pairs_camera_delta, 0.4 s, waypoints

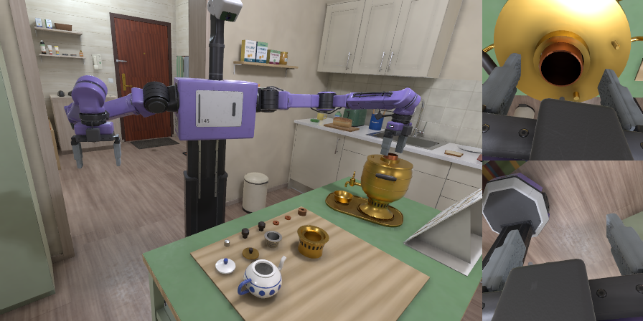R -436 6 778, -6 94 34, -94 6 -34, 94. L 633 -40 1058, -6 94 34, -88 11 -46, 90. Base. Camera 578, 6 -94 -34

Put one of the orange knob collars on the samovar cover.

R: position x=+0 y=+0 z=+0 | L: position x=-57 y=-33 z=-27 rotation rx=+0.0 ry=-3.1 rz=-0.7
